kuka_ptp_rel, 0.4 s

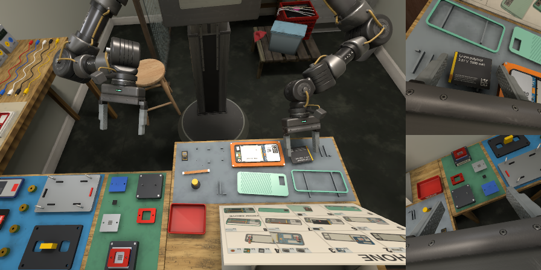R joints 41 44 -59 134 39 -104 -144, 543 -292 206, 74 -19 -64, -24 -97 1, 110. L joints 42 49 -74 112 -9 -66 -90, 578 280 32, 76 6 -64, 8 -100 0, 86. Torso joints 753. Camera 874 -42 675, -52 -3 -85, 5 100 -6

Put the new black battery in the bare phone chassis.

R: PTP_REL {A1 -0.02, A2 -0.04, A3 0.03, A4 -0.07, A5 0.06, A6 0.03, A7 -0.10}
L: PTP_REL {A1 0.18, A2 -0.45, A3 -2.41, A4 -1.37, A5 4.13, A6 0.48, A7 -2.57}
L: GRIP(72.2)
